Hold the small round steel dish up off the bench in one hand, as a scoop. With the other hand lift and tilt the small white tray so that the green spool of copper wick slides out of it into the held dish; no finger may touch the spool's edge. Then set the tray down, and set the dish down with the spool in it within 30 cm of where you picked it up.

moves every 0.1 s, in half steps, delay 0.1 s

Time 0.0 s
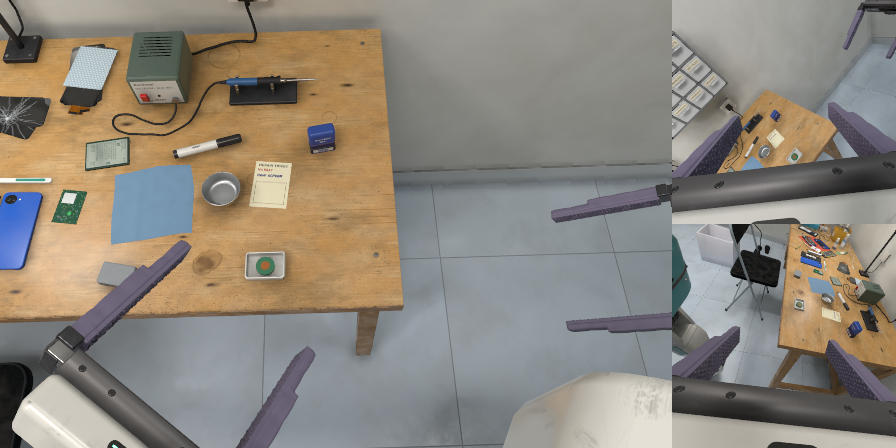C565 R568661309417555507499487599128e661676264 L479614285539548579574535443128e412645233

hold
R500504500 L500504500
R500518500e500518500 L500518500e500518500
R500534500e501536502 L500534500e500534500
R500546500e500544500 L500546500e500546500
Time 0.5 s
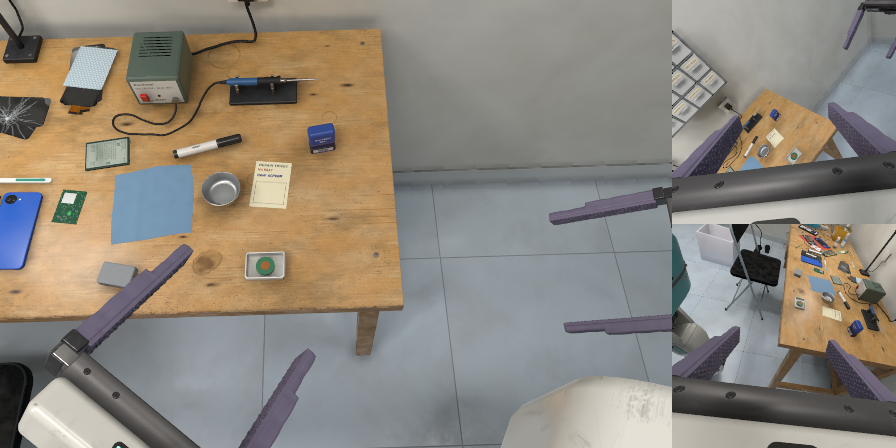C565 R568666309417555507500487599128e661681264 L479618285539548579574535443128e413650233

R500552500e499546494 L500552500e504552503
R500548500e500544496 L500548500e501548502
R500542500e499542498 L500544500e500544500
R500540500e500540500 L500540500e500540500
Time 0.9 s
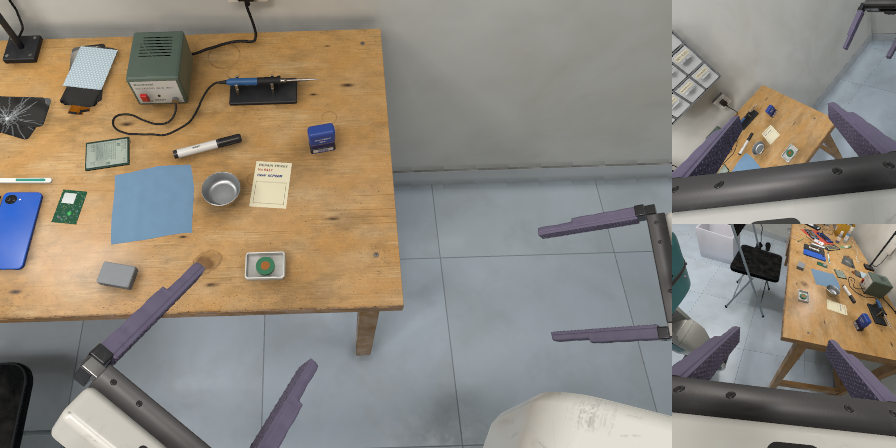C565 R568676309417555507499487599128e661691263 L479629285539548579574535443128e413661233

R500534500e500536504 L500534500e497532499
R500520500e501528511 L500520500e495516496
hold
hold
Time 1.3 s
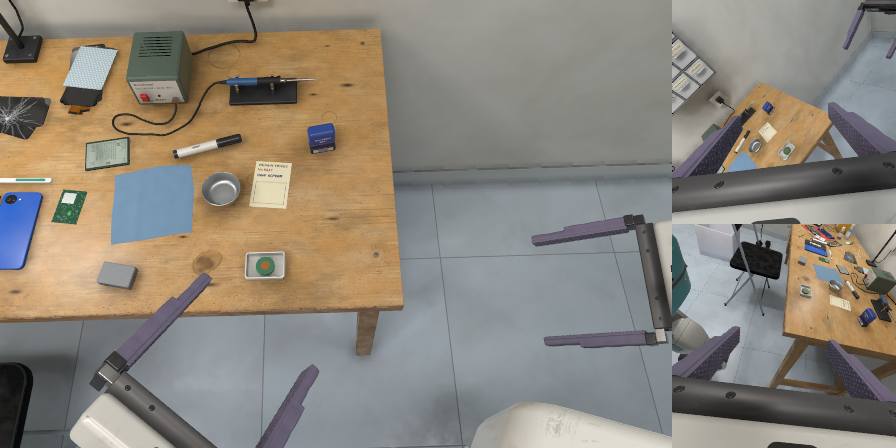C565 R568681309417555507500487599128e661697265 L479634285539548579574535443128e412665233

hold
hold
hold
R483506506 L484508517
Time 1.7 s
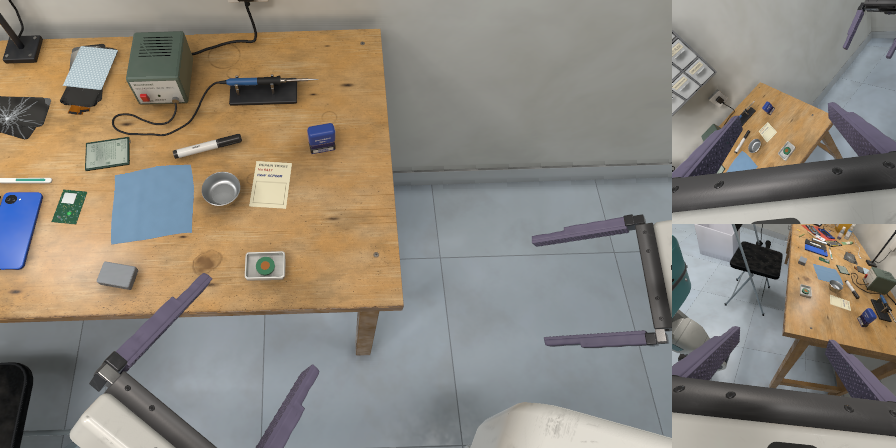C565 R568681309417555507500487599128e661696264 L479634285539548579574535443128e412665233

R466512513 L468518534497500499500
R449516519497500499500 L455534552494498496500
R440518524 L450546564494498496500
R434522525498500496500 L455560566495496498500
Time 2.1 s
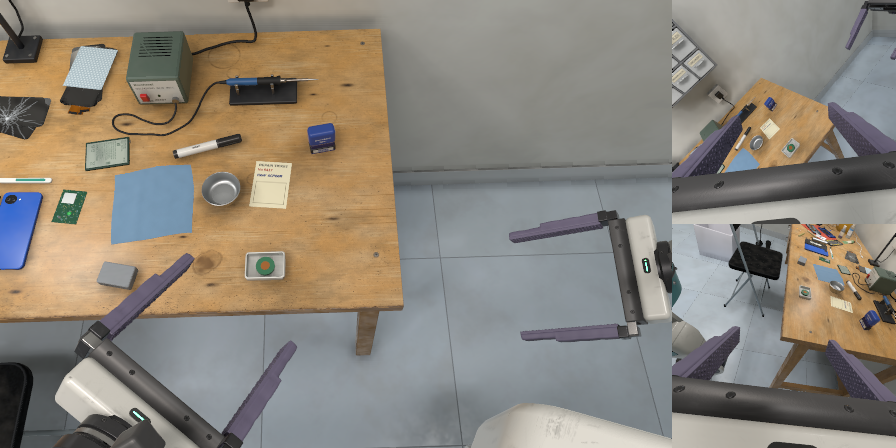C565 R558685313417555506499488599128e654698271 L470641296540550577575531442128e416676234

R432522526 L467570562495496498500
R432520526497500499500 L473574561493496499500
R430522525 L473574561492496497500
R430524525499502498500e441510530 L467572562494498496500e524538481
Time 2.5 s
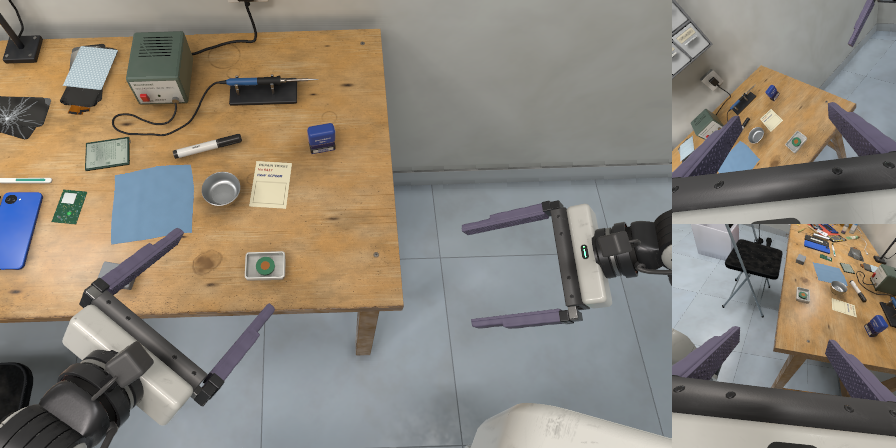C565 R542690319418557504498490599128e643699280 L463657310539553575577526442128e422689232

R430522526499502498500 L461566565495498498500
R430522525497500499500 L460564567495496498500
R430524525497500499460 L460564567492496497472
R430526525497500499460 L460564567492496497500
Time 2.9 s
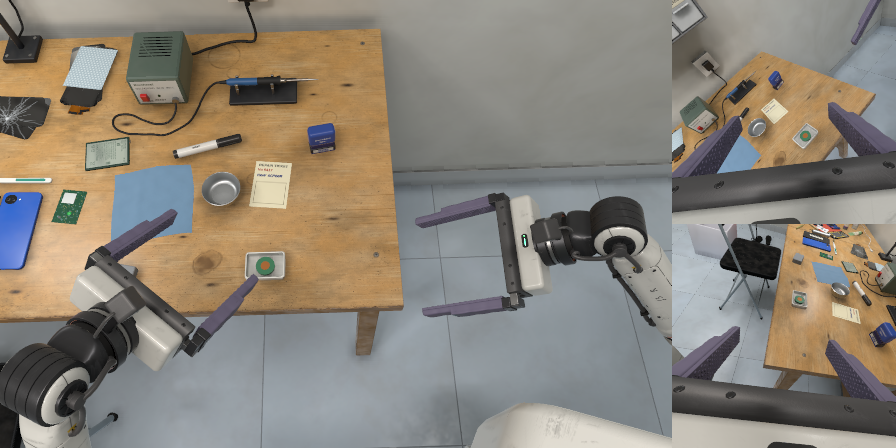C565 R526695324419558503498492600128e630700286 L455672324539557572578521441128e425693230

R430524525499500498460 L460564567494496496500
R430526525499502498500 L463564568494496496500
R427526524497502499460 L463564568492496497500
R427528524496500497477e435494513 L466564569492496497500
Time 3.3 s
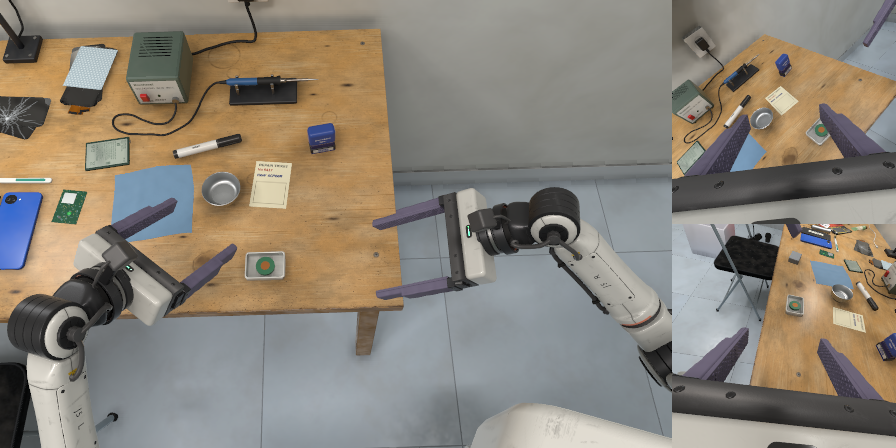C565 R510701330420559502498494600088e617699291 L446686339540560569580515441100e424692233

R427530524496500497500e433492509 L468564570492496497500
R426532522e435490509 L470566569492496497500e503496546
R423534521497502499500 L475566569491494496500e509502554
R421538518496502497500 L482568570488494495500e515502560
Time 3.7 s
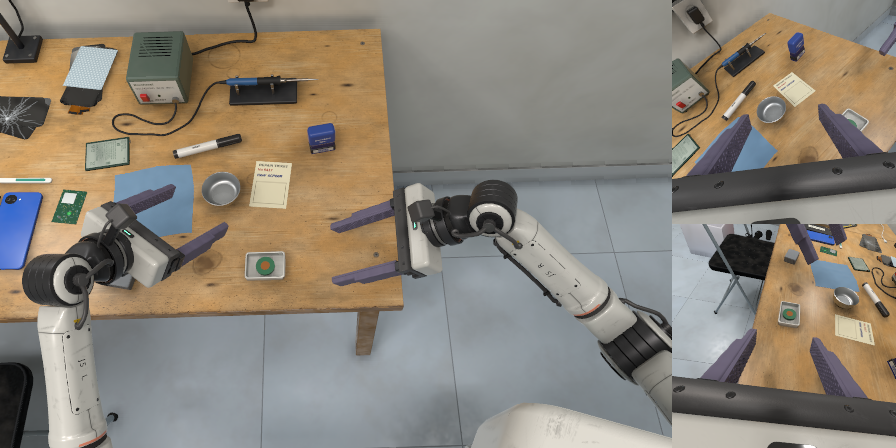C565 R493708334421561500498497600080e602696293 L440702354540564565581508442100e424691243

R425540516495500496500 L490566568488494495500
R440536510496500497500 L500552554489496497500
R460528505 L507536535492496497500
R480514501500502500500 L505516518
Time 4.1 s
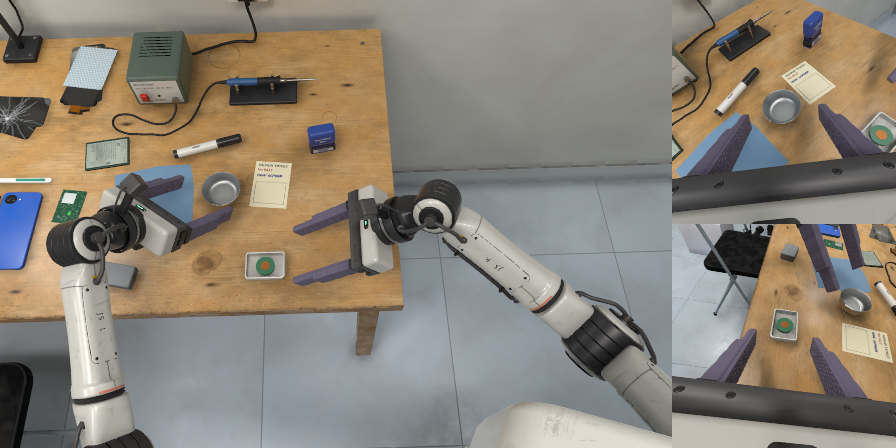C565 R479716337422563498497500600080e590692293 L440714366541568561583500444100e428691255

hold
hold
hold
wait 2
Re504494507
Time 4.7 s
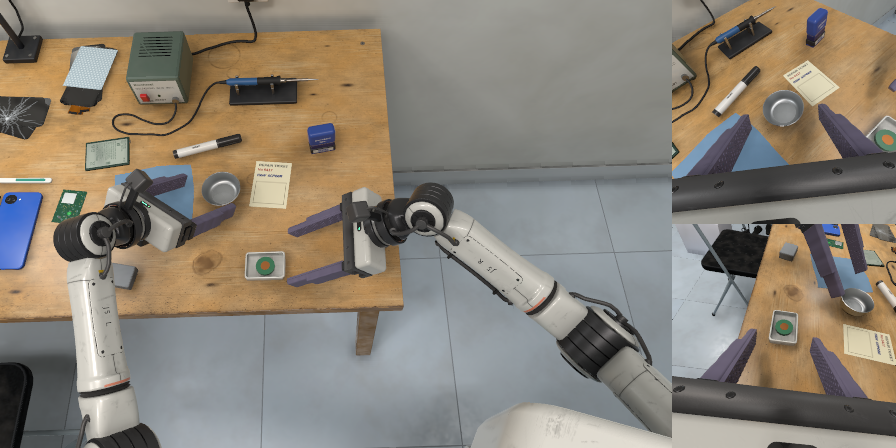C565 R479716336422563499498500600080e589692293 L440714366540568561583500444100e429691255

Re519480520
Re526468529
Re526464529
Re523462527
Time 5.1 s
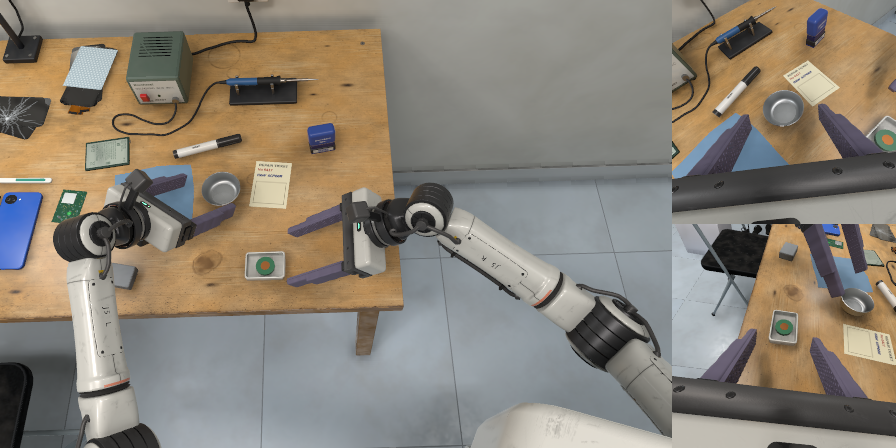C565 R479716336422563499498500600080e594686298 L440714366540568561583500445100e429691255

Re520460526
Re519458524
R491508500e499468516 L505508509
R473520500e474484502 L513522520
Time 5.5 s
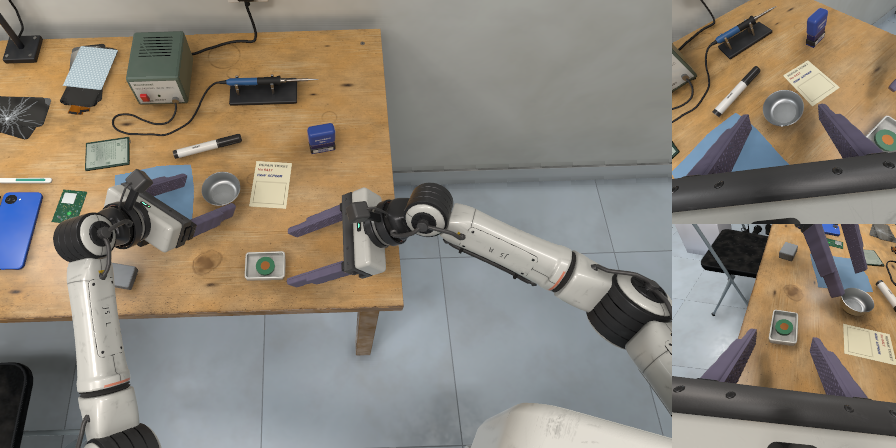C565 R478716337422563499498499600080e597678303 L440715367540568561583500445100e429691256

R461530498e454498494 L517534529
R459532499 L519536533
R466528499500500500500 L518528527
R478518500500500500465 L511518517500500500465
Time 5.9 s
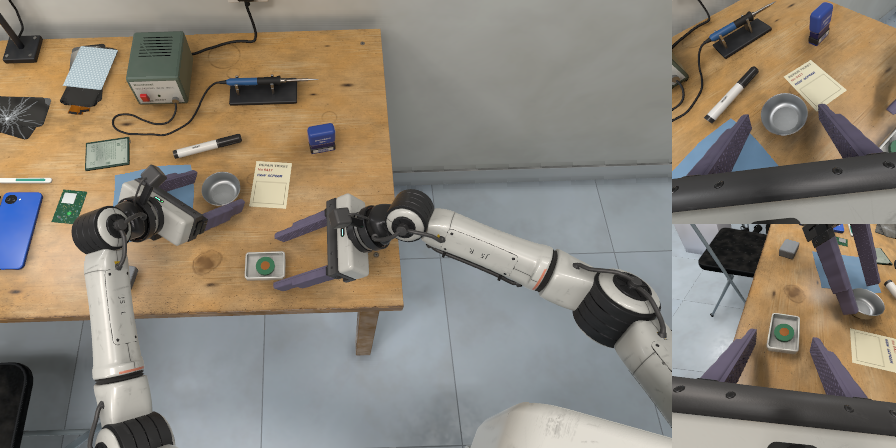C565 R470723336422563498498500600080e587678301 L444722373541568561583500444100e433693261

R488508499500500500500 L506510508
R496504500 L502504504
hold
L500500500
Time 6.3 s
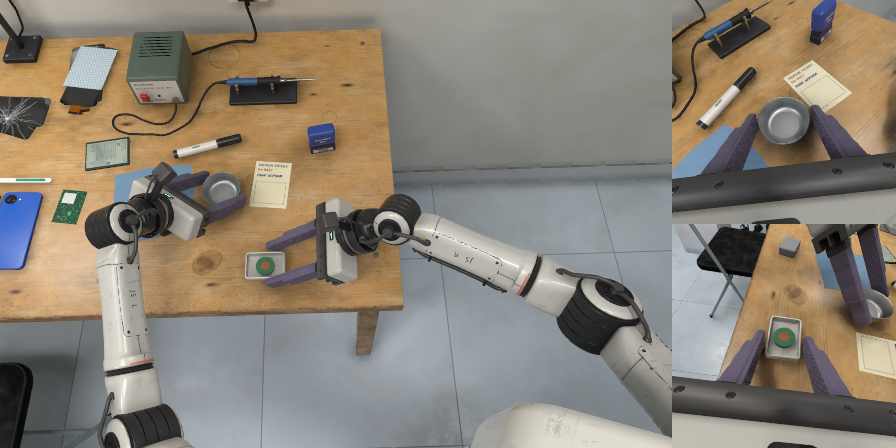C565 R468725336422563498498500600050e585679300 L445724375541568561583500444071e434693262

hold
R500500500500500500494
L500500500500500500490
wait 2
R513476500 L500490500
R526452502503498501500 L500480500
R527442504513490500500 L502474499
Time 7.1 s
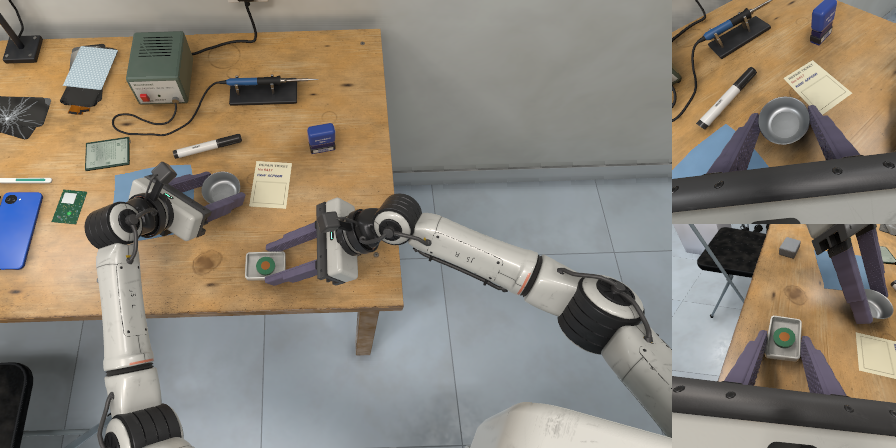C565 R470721336422563498498500600050e589677302 L445722375541568561583500444071e433693262

R519440506525484501500 L502476499
R513436509531482500500 L504478495
R514436513531482500500 L510478493
R511440517531482500500 L514480488
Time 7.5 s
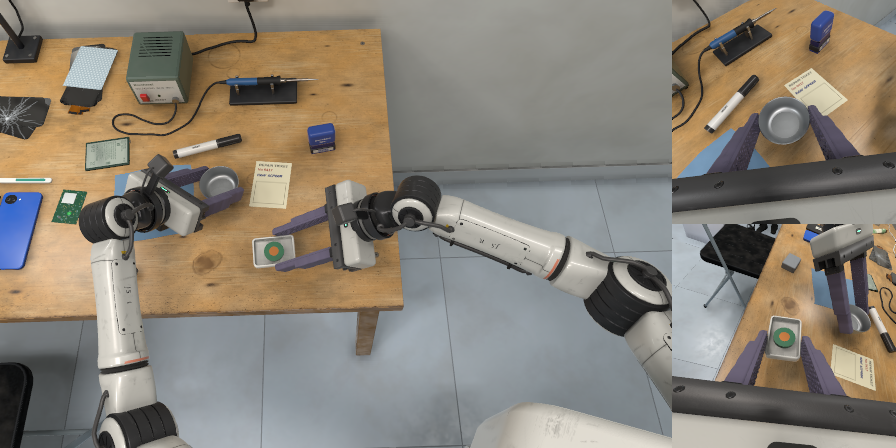C565 R474707338422563502486480597050e595670305 L446717374541568561583500444071e432691262

R509442518531480500500 L519482484500502500500
R506442521531480500500 L524484481
R506446526531482500500 L529484478500504500500e498508487
R506454529531484500500 L532486475e500510487
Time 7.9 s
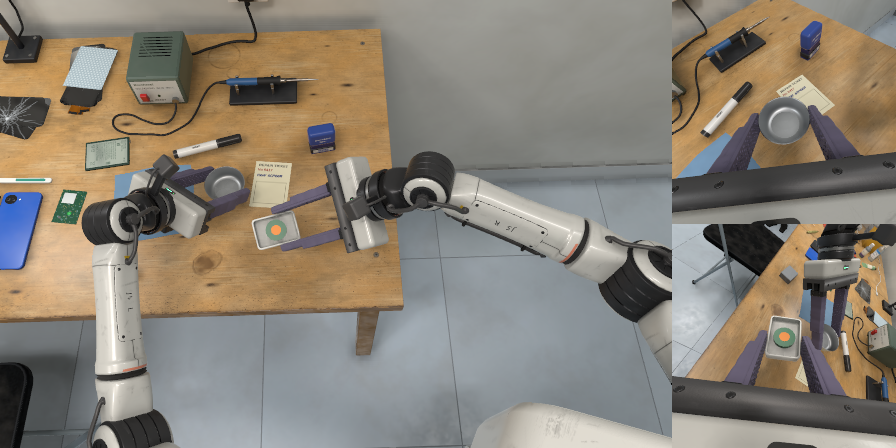C565 R476694343422562505472458586050e596663307 L451713370541568561583501444071e431692259

R505458527530484498500 L534486474499504498500
R503464528532482497500 L536486473
R501472529533482499500 L537488472500504500500
R500478527531484500500 L537490472500504500500
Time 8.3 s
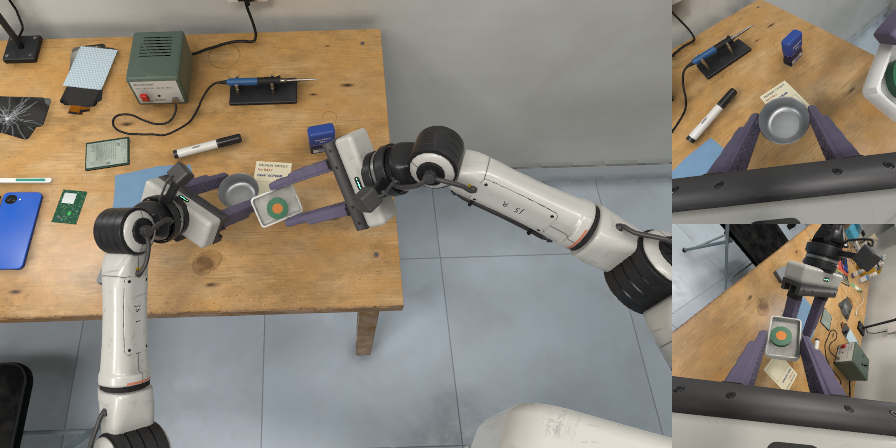C565 R477686349422561510461439569050e595659308 L459710364543568559581500442071e430694255

R502486526531484500500 L536490470500504500500
R501492524533484499500 L535490471
R500498522533484499500 L534492474499504498500
R499502521533484499500 L533494476
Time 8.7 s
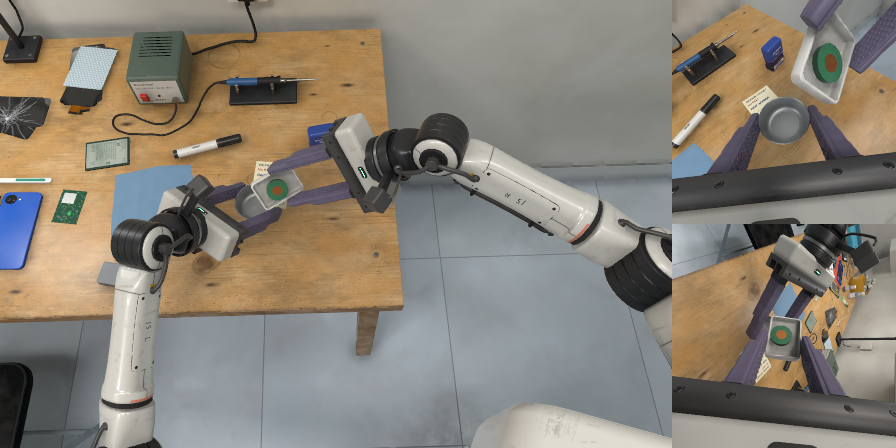C565 R477683355420559515453424546050e595658308 L467708358544568559580501440071e429695251

R500506518531484500500 L529494478500504500500
R500508513529488499500 L522494482
R500508509522490500500 L516498487
R499504503513494500500 L510498493
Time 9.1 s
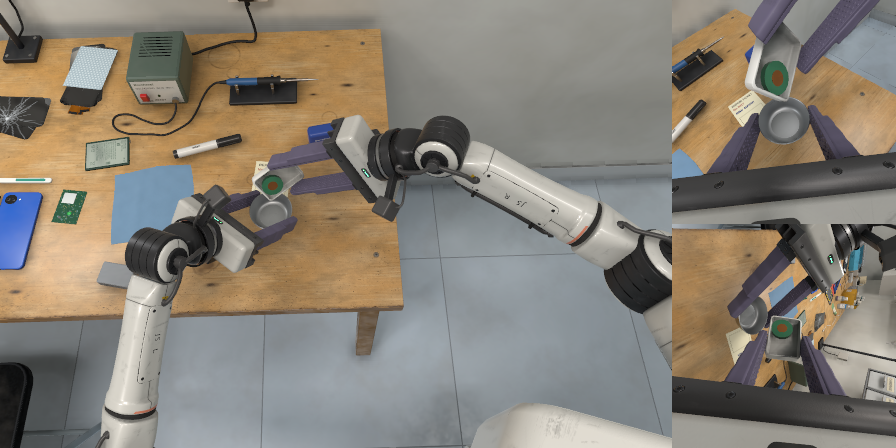C565 R477684358419555519449417522050e596660308 L472706354545568558579500438071e429695249

hold
L500500500
hold
R500502500502500499500 L500500500
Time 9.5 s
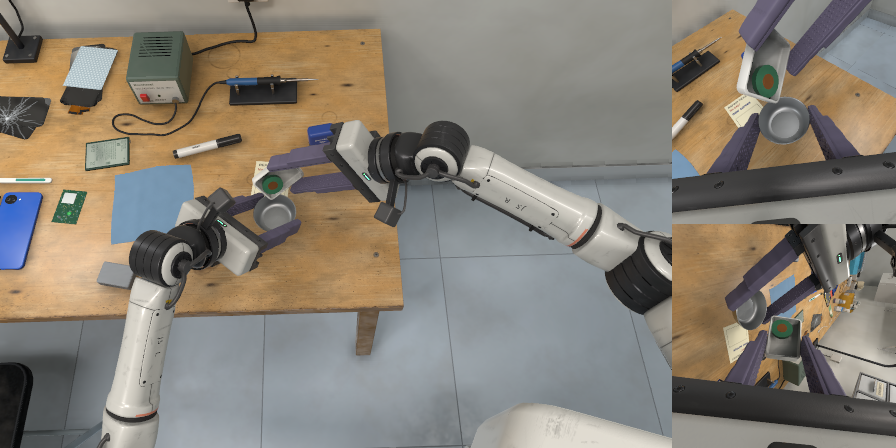C565 R477685358418554520448416518050e596661308 L473706353545568558579500438071e429695249

R501504502511496499500 L504498495
R501508502521490501500 L510498493
R500514500527488500500 L510500493
R498514496531488500500 L506500495500502500500
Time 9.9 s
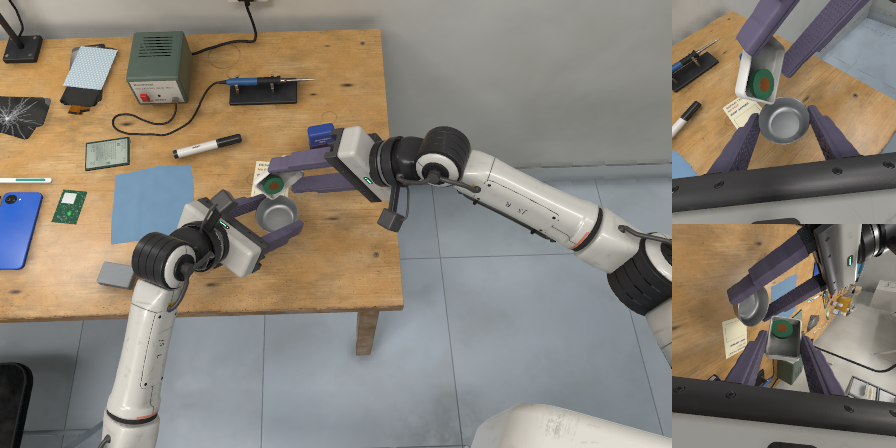C565 R477687359417552522447415503050e598663308 L475706352545568558579500438071e429695248

R498512492531488500500
R500514491531490500500
R498512492531490500500
R497510490531490500500
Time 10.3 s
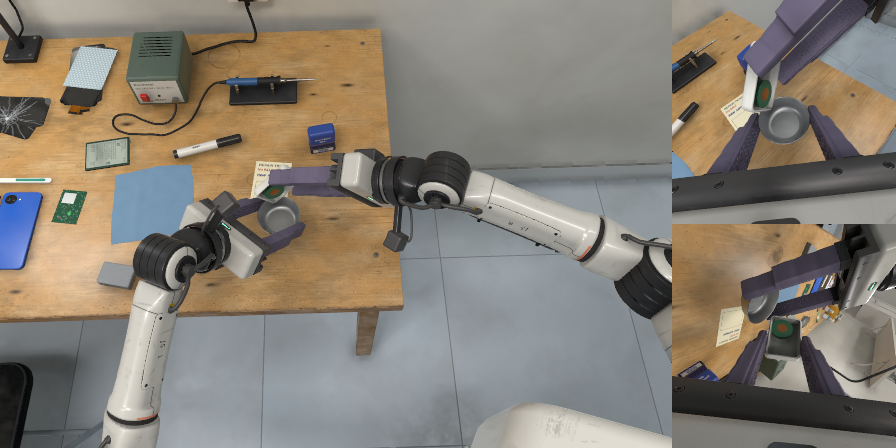C565 R477689357415546528448418477050e602666307 L475706352546568557578500438071e429695248

R499508489531490500500
R501506488531492500500
R501502488530494498500
R499502489529494499500
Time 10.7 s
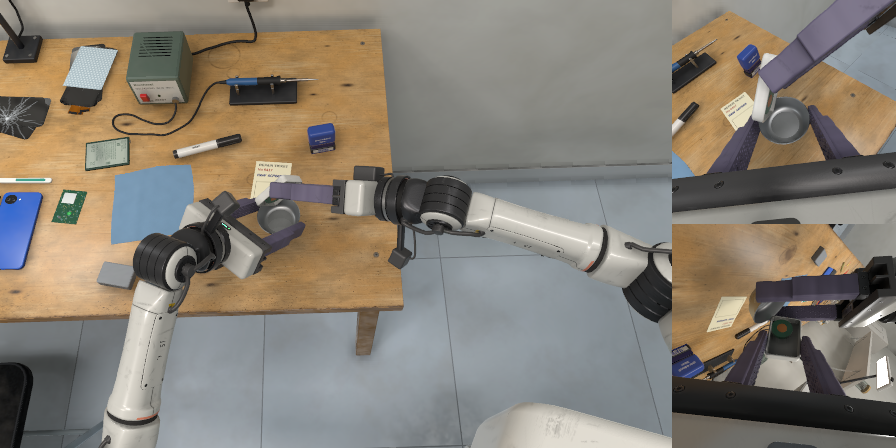C565 R477691354414539533450426455050e605669307 L475706352546568557578500438071e429695248

R498500492525494501500
R500502491525496501500
R500500491524496499500
R500500491522496500500
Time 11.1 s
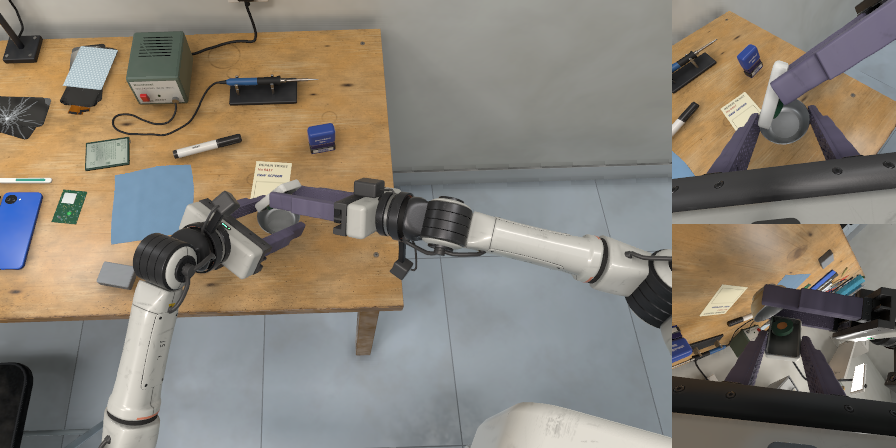C565 R476691352413532536452437439050e607673306 L475706352546568557578500438071e429695248

R501502493521498501500
R500502496516500501500
R499500498509500500500
hold
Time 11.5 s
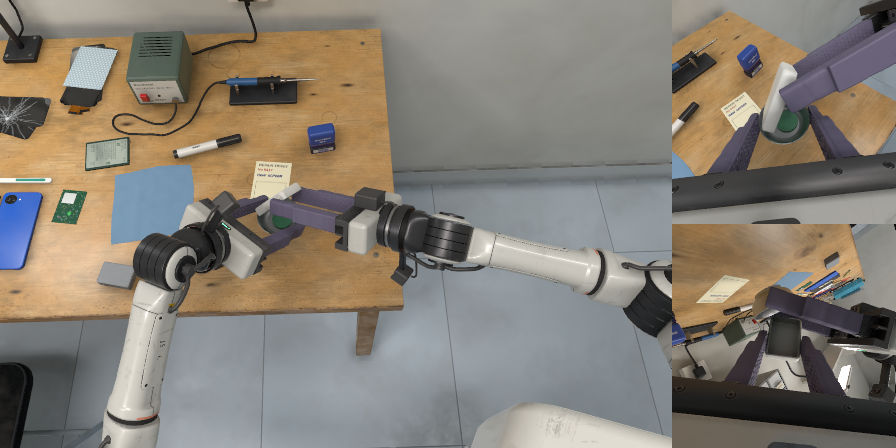C565 R476691351412527539452445432050e608677304 L475706352546568557578500438071e429695248

hold
R502498504488500499500
R502498508478502500500
R501498511469504500500
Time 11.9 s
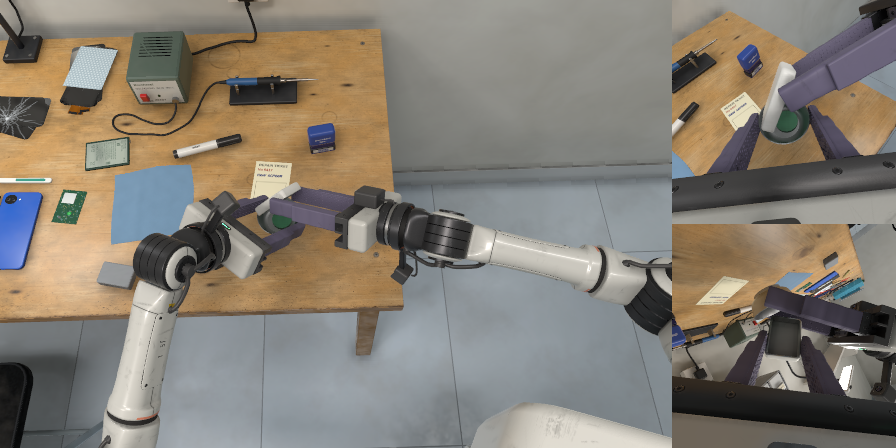C565 R477691352412531537452439437050e608674305 L475706352546568557578500438071e429695248

R499498512464506500500
R499498512464506500500
R499498512464506500500
R500496513464508500500
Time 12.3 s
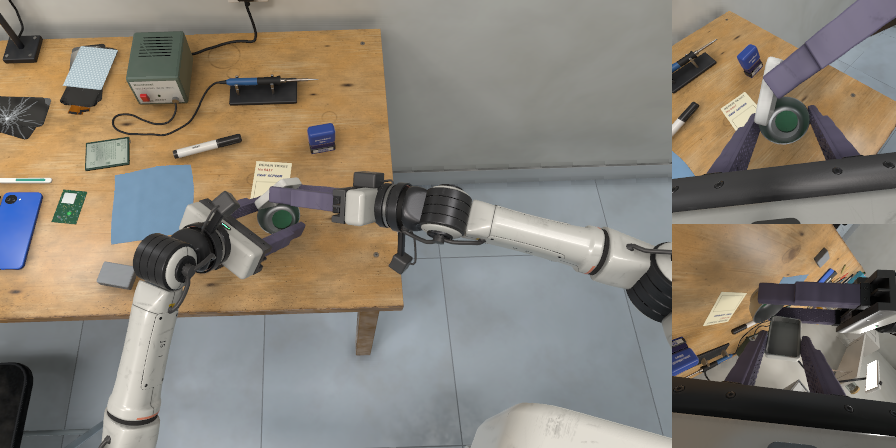C565 R476690355414540531450424458050e605667308 L475706352546568557578500438071e429695248

R502494513464510500500
R501492511466510499500
R501488511467512501500
R503486510465512502500
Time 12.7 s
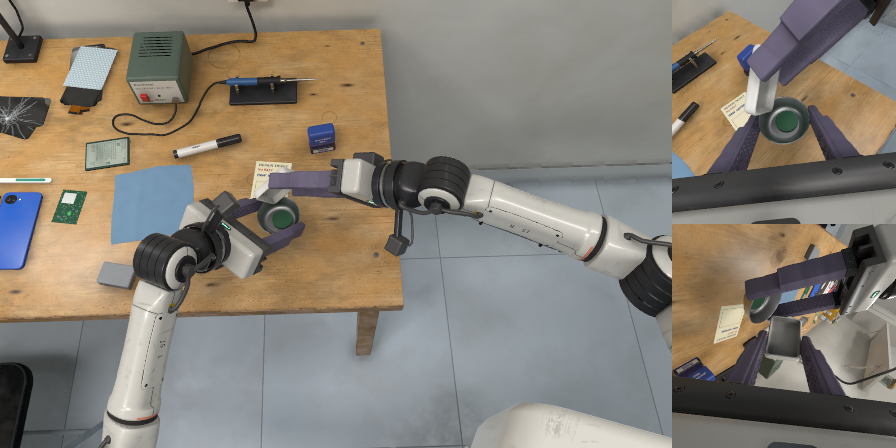C565 R477689357416548526448416484050e601664308 L475706352546568557578500438071e429695248

R503484510467512501500 L498500501
R501484506467512501500 L496500505e505504504
R500486500467514501500 L491500509
R501488497466514499500 L484502513500498500500
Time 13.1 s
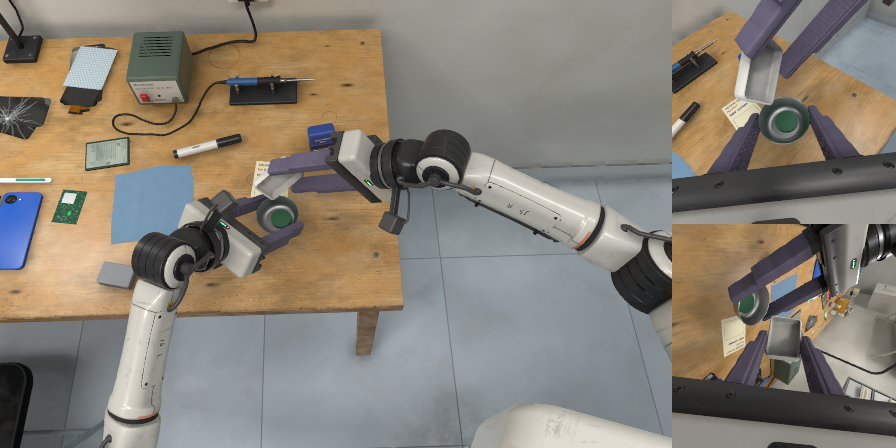C565 R477685358418553521448415512050e598660308 L474706353546568557578500438071e430696249

R501486493467514501500 L479504515
R500490487467516501500 L476504519500498500500
R501494484467516501500 L473504523500496500500
R499498480467516501500 L468504525500496500500
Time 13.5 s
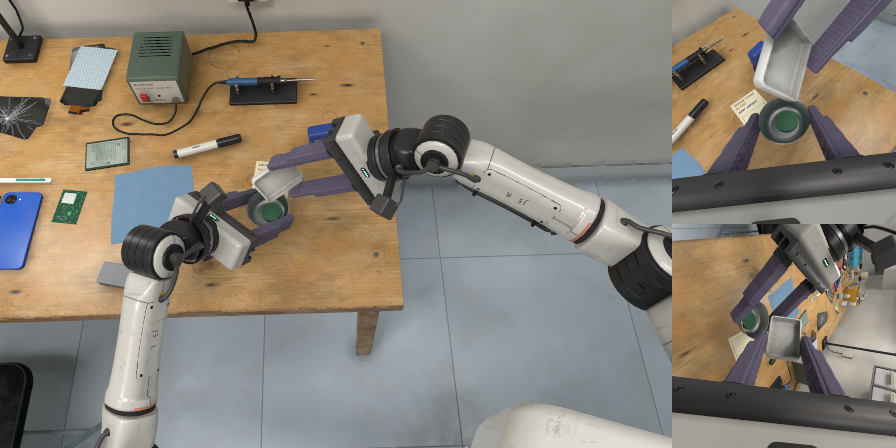C565 R477683356420558516452422539050e596657308 L469707357545568558579500439071e430695251

R500500478467516501500 L466506526500496500500
R499506476469516500500 L464508527500496500500
R499512476469516500500 L463506528
R499520471467516501500 L463508528500496500500
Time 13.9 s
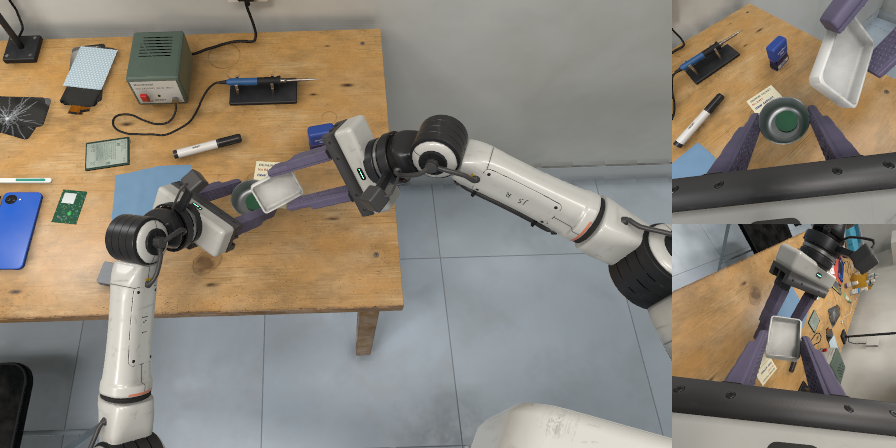C565 R477684351421561511459435563050e595656308 L461709363544568559580500441071e430693255

R498528470468516503500e504524498 L463510528
R497536472470518502500 L464510527501496502500
R495542473469518500500 L464512527501496502500
R495548473469518500500 L466512526
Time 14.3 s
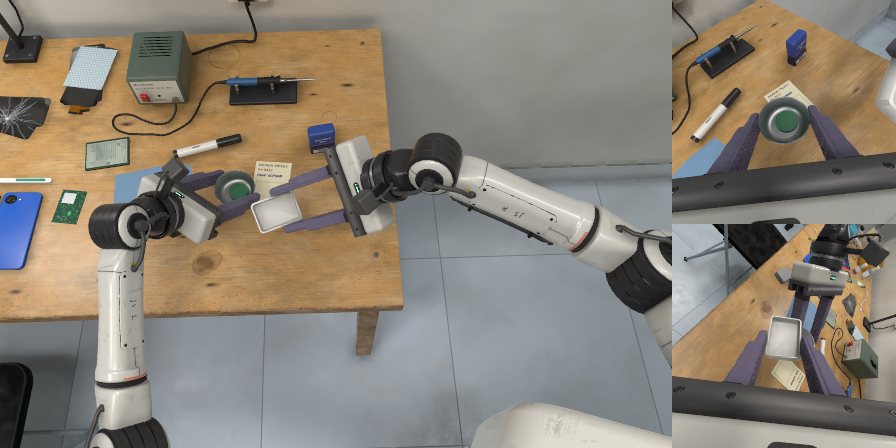C565 R476692344422562507469453583050e596661308 L453711369542568560582500443071e431692259

R494552474467518501500 L471512522500496500500
R494556479467518501500 L476512519
R492558479469518500500 L480514517
R489560483469518500500 L484516513500498500500
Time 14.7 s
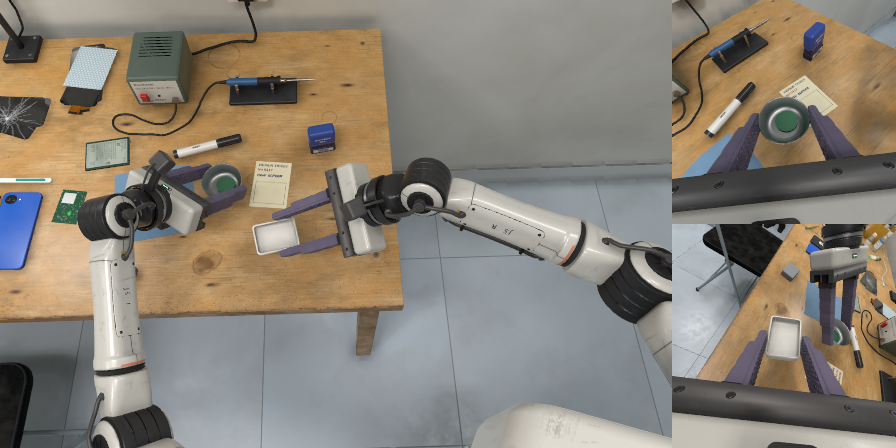C565 R475704339422563502482475595050e595668306 L447714373541568560583500444071e432690262

R486562487469518500500 L488516508
R486564489470518499500 L493516504
R483562493473518500500 L498518501
R479550495485510501500 L500516500e508512498
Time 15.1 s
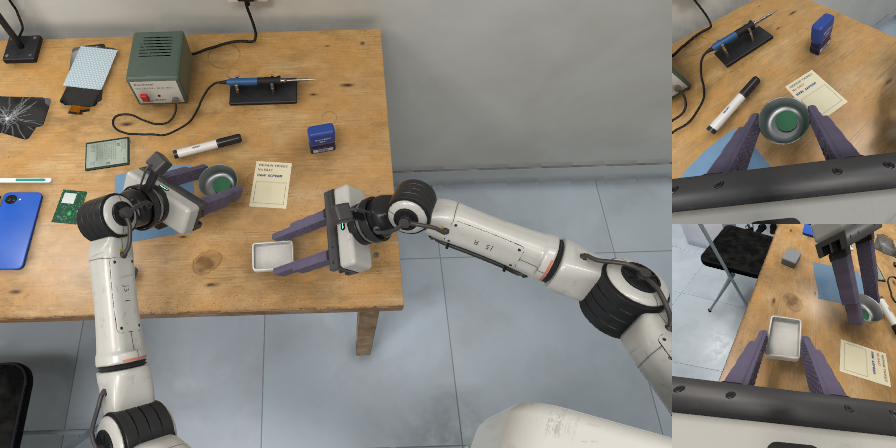C565 R471718337422563498496498600050e590675303 L445718375540568561583500445071e432691262

R481538498 L500514500
R485524501 L502510499
R491514500 L500506500
R496506500 L500508500
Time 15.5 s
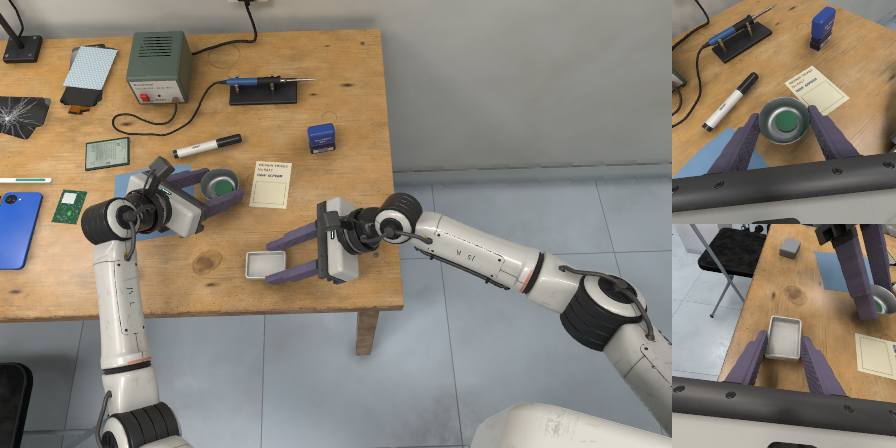C565 R468725336422563498497500600050e586678300 L445720375540568561583500445071e433693262

R498502501500500500530 L500512500
L499512498
L500512500
L500508500
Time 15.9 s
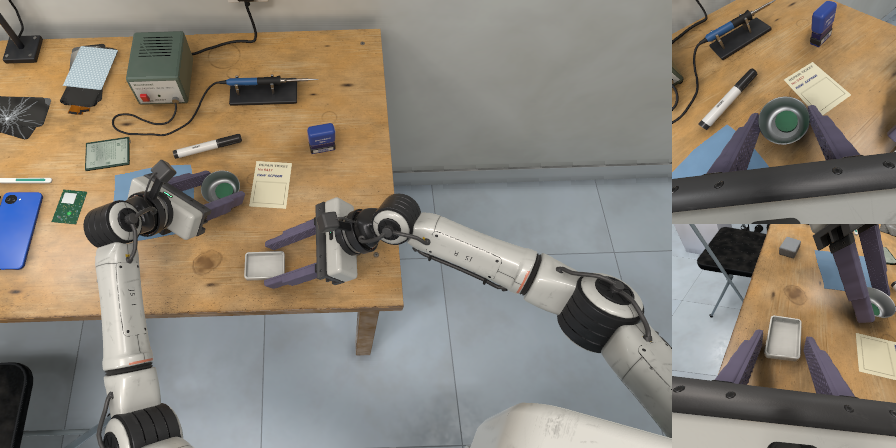C565 R468725336422563498497500600080e585678300 L445723375540568561583500445071e434693262

L500506500
hold
hold
L500502500500500500529
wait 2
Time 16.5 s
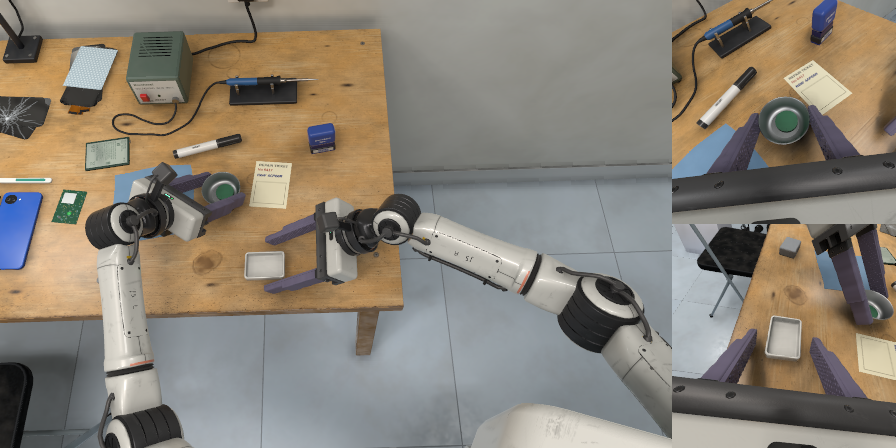C565 R468725336422563498497500600080e585678300 L445724375540568561583500445071e434694262

hold
hold
hold
R506492499 L497490495
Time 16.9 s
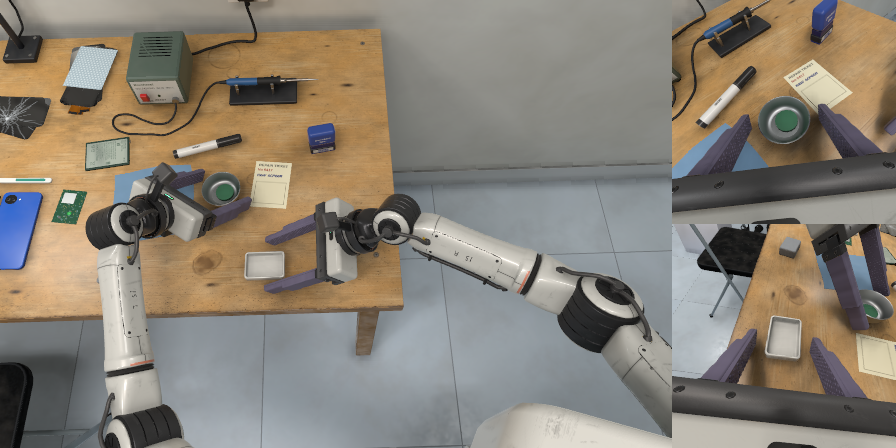C565 R468725336422563498497500600080e585678300 L445724374540568561583500445100e434694262

R520476499 L490474485
R534458501 L482454473
R548440502 L475436464
R552434500 L473432460
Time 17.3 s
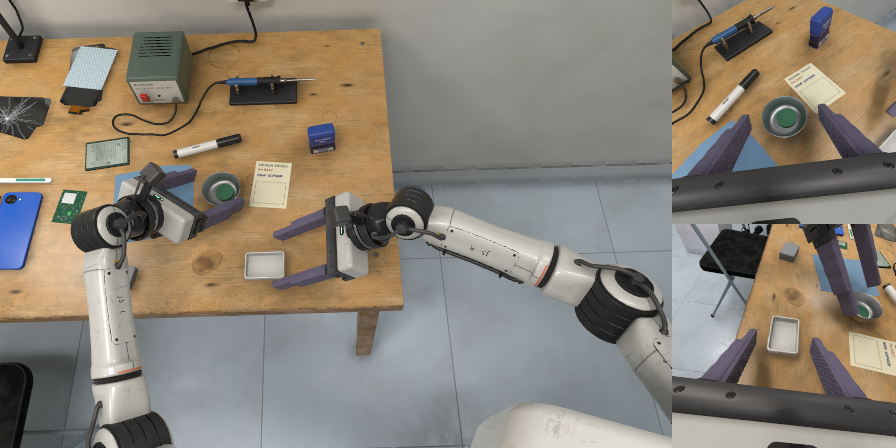C565 R475716337422563498497499600080e595674304 L441714369540568561583500445100e429691258

R549438500 L476436463
R538452501 L480450470e484484486
R525468501 L485464479
R513482500 L492480488
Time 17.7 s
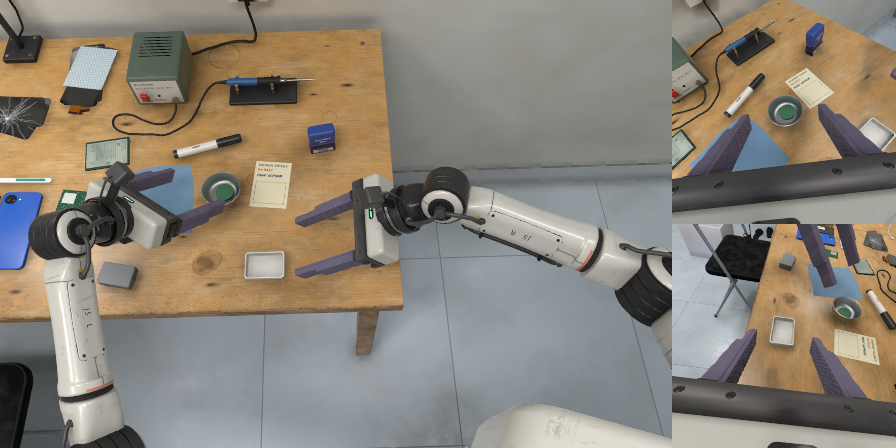C565 R484705337422563498497500600080e604670307 L437703362540568561583500445100e425687254

R504492500 L497492495
R500498500 L500498500
hold
hold
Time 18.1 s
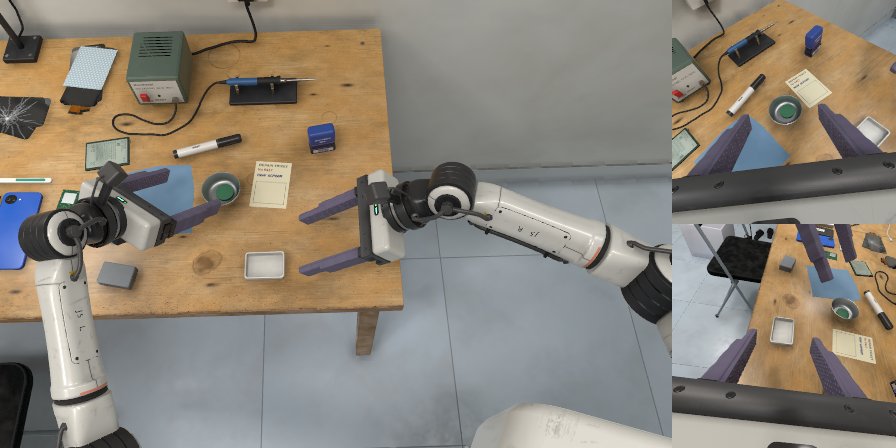C565 R484704337422563498497500600080e605669307 L437702362540568561583500445100e425686253

hold
hold
hold
hold
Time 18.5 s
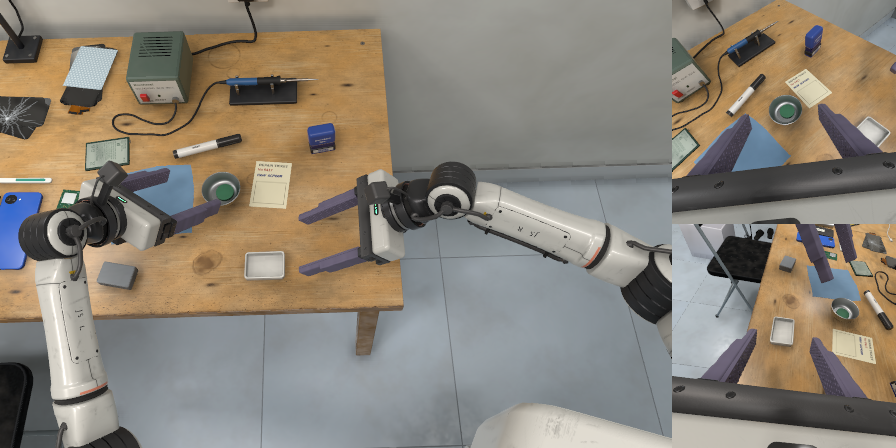C565 R484704337422563498497500600080e605669307 L437702362540568561583500445100e425686253

hold
hold
hold
hold
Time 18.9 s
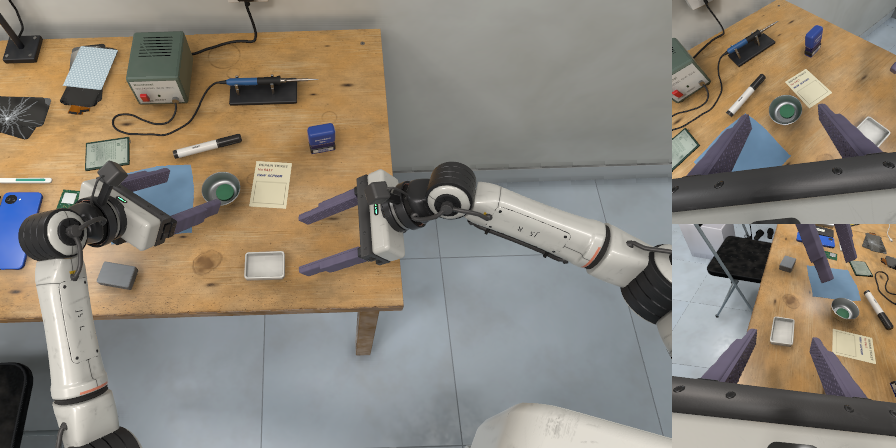C565 R484704337422563498497500600080e605669307 L437702362540568561583500445100e425686253

done
